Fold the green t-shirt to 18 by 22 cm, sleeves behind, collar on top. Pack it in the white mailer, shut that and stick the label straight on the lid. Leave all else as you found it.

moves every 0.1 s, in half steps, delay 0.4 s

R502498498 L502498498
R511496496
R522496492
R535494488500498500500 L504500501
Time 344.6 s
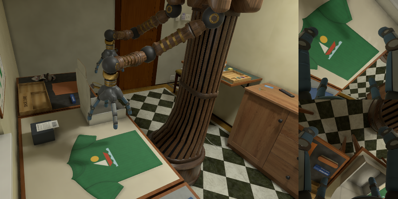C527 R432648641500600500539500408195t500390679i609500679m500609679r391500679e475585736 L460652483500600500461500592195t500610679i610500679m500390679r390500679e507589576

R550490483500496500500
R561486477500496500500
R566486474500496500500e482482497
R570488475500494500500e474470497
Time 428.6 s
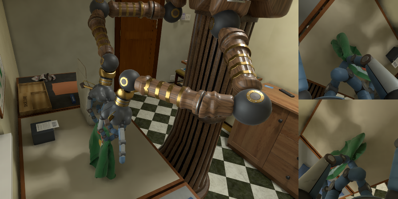C527 R450642455484596476583526549000t500493677i646500657m499513679r526500613e433527560 L468643423472596497417474451001t500507677i646500657m500487679r526500613e583569383

hold
hold
hold
hold
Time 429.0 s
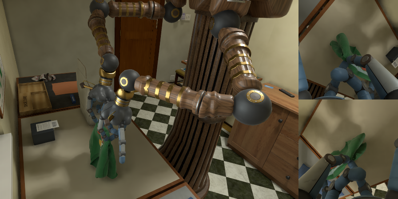C527 R450642455484596476583526550000t500493677i646500657m499513679r526500613e433527560 L468643423472596497417474451001t500507677i646500657m500487679r526500613e583569383

hold
hold
hold
hold
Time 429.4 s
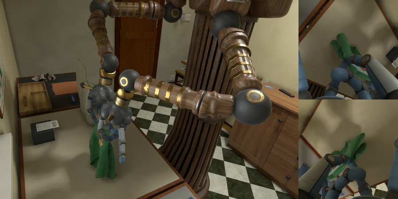C527 R450642455484596476583526550000t500493677i646500657m499513679r526500613e433527560 L468643423472596497417474451001t500507677i646500657m500487679r526500613e583569383

hold
hold
hold
hold
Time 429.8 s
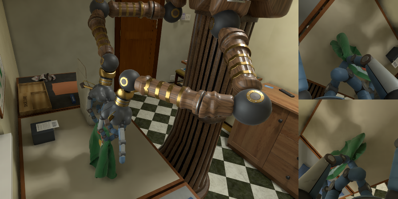C527 R450642455484596476583526550000t500493677i646500657m499513679r526500613e433527560 L468643423472596497417474451001t500507677i646500657m500487679r526500613e583569383

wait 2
R502504502 L502504502
R504510503 L502510502
R503518505 L503516505500500502500
R505522505500500502500 L505520505
R507528505 L507526505500500502500
R509532508498502502500 L509532506500500502500
R511534508 L513536509500500502500
R514536511e506524489 L514536511
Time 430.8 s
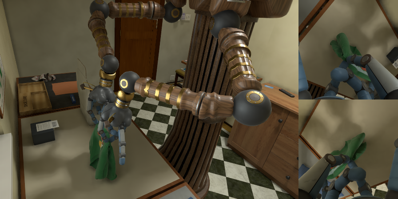C527 R450646455484596476583526549000t500493677i646500657m499513679r526500613e433530560 L469646423471596497417474451001t500507677i646500657m500487679r526500613e584571384

R516536511500500502500 L518534514500500502500
R520534512 L520534514
R526534515498500502500 L522532514498500502500
R525534517 L525532517498500502500
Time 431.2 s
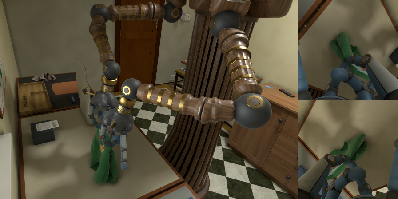C527 R452653456483595476583527549000t500493677i646500657m499513679r526500613e434535559 L471653424470595497417473451001t500507677i646500657m500487679r526500613e587575386

R525532519 L527532517
R527532519500500502500 L527532517500500502500
R527530517 L527530517
R529532518500500502500 L529530520498500502500e521522516
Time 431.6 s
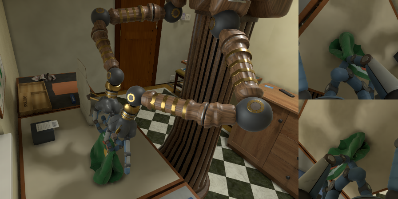C527 R456661458481595475583529548000t500493677i646500657m499513679r526500613e435541559 L475661427469595496418471451001t500507677i646500657m500487679r526500613e591579388

R529532520498500502500 L527530519e521522516
R529530520 L527530519e518518514
R525530519500500502500 L525530517e516516511
R525532517 L525532517
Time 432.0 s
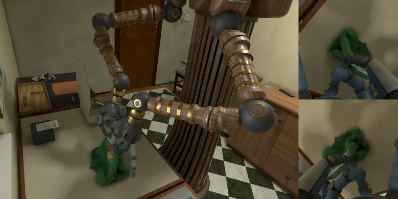C527 R462669462481595475582530548000t500493677i646500657m499513679r526500613e436547559 L481669430468595496418470451000t500507677i646500657m500487679r526500613e597583391

R528530515 L525530517
R525528517 L527530517
R527530517 L529530518
R527530519502500500500e510520492 L527528517498500500500
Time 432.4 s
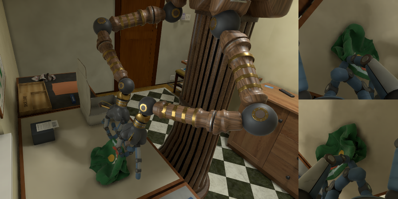C527 R467676465479594474582531548000t500493677i646500657m499513679r526500613e438554559 L486676434467594495418469451000t500507677i646500657m500487679r526500613e601587394

R527530519 L527528517
R527528517 L527528519
R527526517 L525526517e513514515
R525524517 L526524515
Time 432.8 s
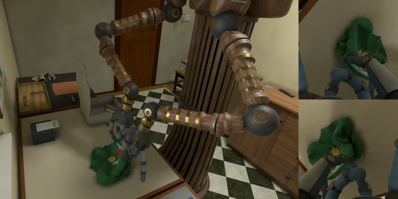C527 R473683469479594474582531548000t500493677i646500657m499513679r526500613e440559558 L492683437468594495418469452000t500507677i646500657m500487679r526500613e605589396

R522520514 L524520515
R518516512 L518514514
R515512509 L512512510
R509508508 L509508508498500498500
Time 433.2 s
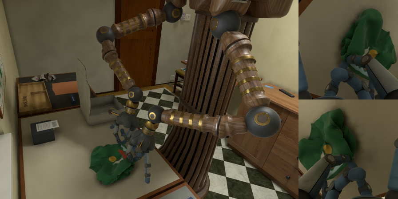C527 R479689472479595475582531549000t500493677i646500657m499513679r526500613e442564558 L498689440468594494418469452000t500507677i646500657m500487679r526500613e609592399

R505504505 L505504505
hold
L502498502
hold
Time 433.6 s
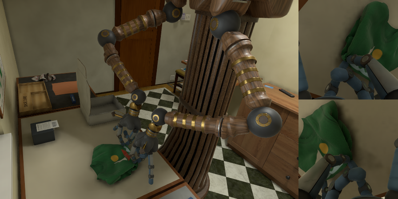C527 R482693474479595475582531549000t500493677i646500657m499513679r526500613e443568558 L501693442468594494418469452000t500507677i646500657m500487679r526500613e610593400

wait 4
Rt500490503m501506501
hold
Rt500490502
Rt500489502m500506501
Rt500489501m500506500
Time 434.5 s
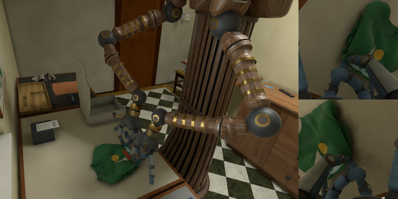C527 R483693474479595475582531549000t500493677i646500657m499513679r526500613e443568558 L501693443469595494418469452000t500507677i646500657m500487679r526500613e610593400

Rt500489501m500506500
Rt500495500m500506500
Rt500500498m500506500
Rt500503497m500504499
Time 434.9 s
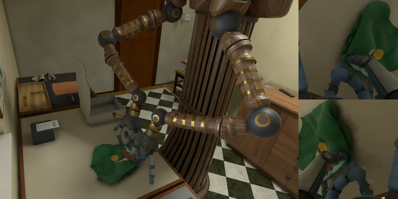C527 R483693474479595475582531549020t500479680i646500657m500519680r526500613e443568558 L501693443469595494418469452000t500507677i646500657m500487679r526500613e610593400

Rt500503497
Rt500503498
hold
hold
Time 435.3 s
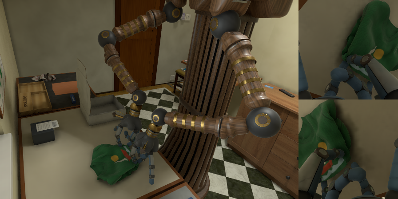C527 R483693474479595475582531549033t500473679i646500657m500526679r526500613e443568558 L501693443469595494418469452000t500507677i646500657m500487679r526500613e610593400

Rt500499500 Lt500511503m500494501
Rt500499500
hold
Lt500511502m500494501
Lt500511501m500494500
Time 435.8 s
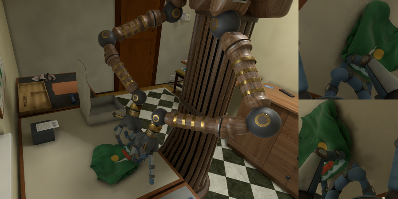C527 R483693474479595475582531549031t500476677i646500657m500527679r526500613e443568558 L501693443469595494418469452001t500508677i646500657m500487679r526500613e610593400

Lt500511501m500494500
Lt500505500m500494500
Lt500500498m500494500
Lt500497497
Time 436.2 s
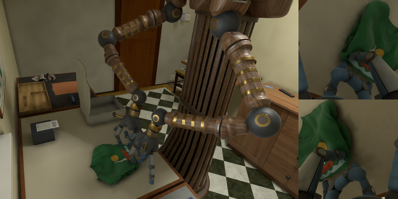C527 R483693474479595475582531549032t500476677i646500657m500527679r526500613e443568558 L501693443469595494418469452024t500524681i646500657m500480680r526500613e610593400

Lt500497497m500498499
Lt500497497
hold
hold
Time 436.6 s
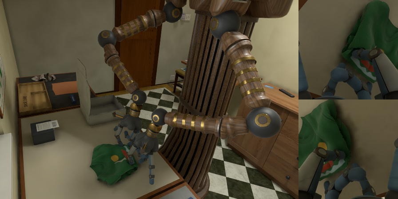C527 R483693474479595475582531549032t500475677i646500657m500527679r526500613e443568558 L501693443469595494418469452034t500527679i646500657m500473680r526500613e610593400

R500490502502502500500 L502490500
R499480504502502498500 L500480500500498498500
R499470504503500496500 L500470500503498496500e496492491
R497464504503500496500 L500464500503500496500t500500501e494486489
R496458501503500494500 L499458494503500494500e489480482
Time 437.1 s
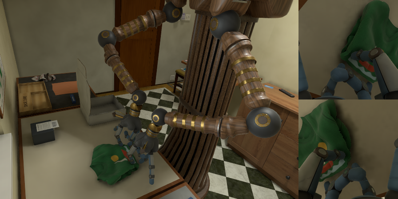C527 R483693474479595476582531548032t500475677i646500657m500527679r526500613e443567558 L501693443469595494418469452032t500524676i646500657m500473679r526500613e610593400

R490456500503500493500 L498456491503500493500e484478479
R484460501505500493500 L492460488503500493500e477478479
R478464498507500493500 L487464483503500493500e473478481
R471466494507500493500 L480466478504500491500e467480480
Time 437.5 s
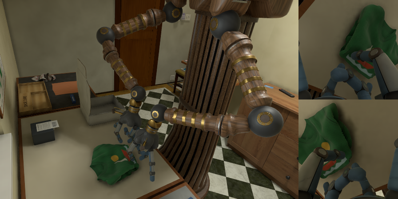C527 R482685475482596478583527549032t500475677i646500657m500527679r526500613e440561559 L501685442472596495417473451032t500524677i646500657m500473679r526500613e610589397

R461466491505500493500 L475468471502500490500
R456470487505500493500 L468470465501500492500
R454474487505502493500 L464474465501500492500
R452478485507500495500e498476491 L464478465501498492500
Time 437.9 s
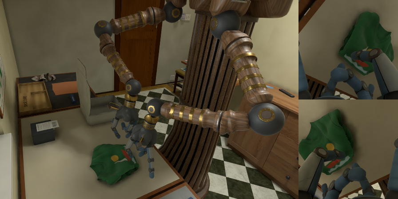C527 R477677474487598482584520550032t500475677i646500657m500527679r526500613e437553559 L499677438478597498416480450032t500524677i646500657m500473679r526500613e605585393

R450484484507500495500e500480488 L464484463501498492500
R454490483505500495500e502490488 L464490467503500493500
R456494486505500495500e501496494 L465494469503500493500
R456498486505500495500e504504491 L467498471501500494500
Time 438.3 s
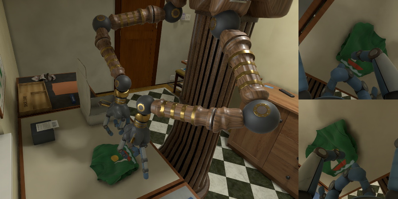C527 R467672471492599487585514550032t500475677i646500657m500527679r526500613e435546560 L491672429484599500415486449032t500524677i646500657m500473679r526500613e595580388

R456500486505500495500e507508487 L465500469499500494500
R456502486505502495500 L465500469499500494500
R456504486505502495500 L465502471501500494500
R460506486505500497500 L468506474501500494500
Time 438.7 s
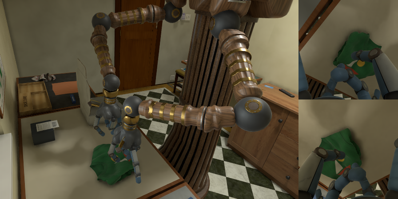C527 R457671467496600491586508551032t500475677i646500657m500527679r526500613e436545558 L483671422490599502414492449032t500524677i646500657m500473679r526500613e586577386

R468506488504500499500 L472506478501500494500
R477504492502500498500 L479504484
R483502495 L485502491498500498500
R492502499500500500500 L494500497
